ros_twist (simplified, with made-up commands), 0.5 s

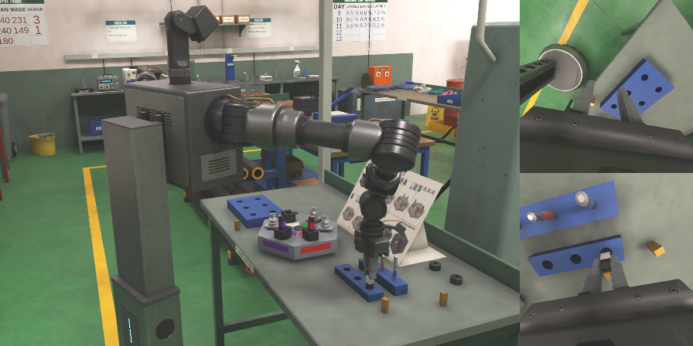R 366 -448 71, 0 0 -100, -34 -94 0, 16. L 397 401 232, 0 0 -100, 100 9 0, 40. Base. Camera -721 -1260 751, 62 74 -27, 76 -65 -2

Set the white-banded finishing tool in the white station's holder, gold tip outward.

right_twist: {linear: {x: 0.003, y: 0.014, z: 0.125}, angular: {x: 0.00, y: 0.00, z: -0.05}}
right_gripper: {position: 0.000}
left_twist: {linear: {x: 0.000, y: 0.000, z: 0.000}, angular: {x: 0.00, y: 0.00, z: 0.00}}
left_gripper: {position: 0.040}
cmd_vel: {linear: {x: 0.000, y: 0.000}, angular: {z: 0.000}}
